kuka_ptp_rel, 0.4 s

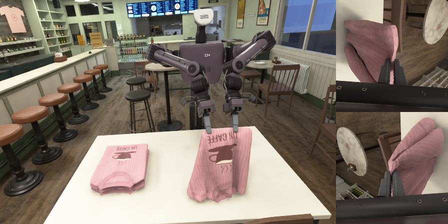R joints 108 13 -116 72 -49 -6 56, 715 -27 324, 61 13 -78, -79 -6 -62, 3. L joints 113 17 -123 79 -48 -7 66, 708 85 323, 62 -4 -78, 78 5 62, 7. Torso joints 832. Base. Camera 1433 -131 752, -90 -8 -42, -6 100 -7

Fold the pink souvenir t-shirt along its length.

R: PTP_REL {A1 -1.42, A2 5.34, A3 -1.31, A4 14.90, A5 1.09, A6 -9.51, A7 5.96}
R: GRIP(0.7)
L: PTP_REL {A1 -1.29, A2 3.56, A3 -1.11, A4 13.32, A5 0.41, A6 -9.56, A7 6.34}
L: GRIP(4.7)
